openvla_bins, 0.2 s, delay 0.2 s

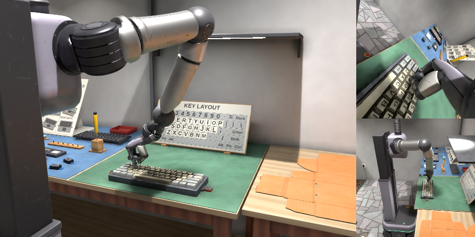R -138 157 1031, 0 97 22, -92 -9 39, 0, tips 18 37 68, 15 38 104, 5 37 63, -8 34 55. Base. Camera 421, -1 -97 -22

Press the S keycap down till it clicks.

124 120 128 128 128 128 0 128 128 128 128 128 128 128 128 128 128 128 128 128 128 128
